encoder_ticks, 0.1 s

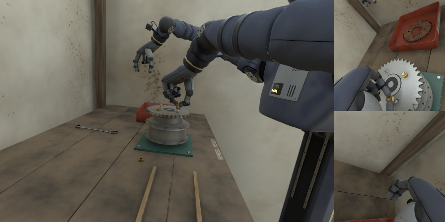R joints 131 49 -122 95 79 -80 79, 595 -337 241, 0 0 -100, 80 -60 0, 61, tips 15 9 124, 24 84 125, 6 85 125, -10 40 66, -21 39 59. L joints 89 34 -82 114 76 -64 29, 475 1 137, 0 0 -100, -58 81 0, 2, tips 18 -34 106, 18 -57 108, 7 -45 62, -10 -43 56, -22 -42 51. Torso joints 640. Base. Camera 572 515 246, -12 -96 -23, -99 11 8
3544,2609,657,3135,2952,1133,2945,61,15,9,124,24,84,125,6,85,125,-10,40,66,-21,39,59,3064,2437,1120,3349,2910,1316,2376,2,18,-34,106,18,-57,108,7,-45,62,-10,-43,56,-22,-42,51,640,0,0,2048

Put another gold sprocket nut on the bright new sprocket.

3544,2609,657,3134,2952,1133,2945,60,15,9,124,23,85,125,6,85,125,-10,40,66,-21,39,60,3062,2436,1118,3350,2906,1317,2378,0,18,-38,104,19,-53,106,7,-45,62,-11,-43,56,-21,-41,51,640,0,0,2048
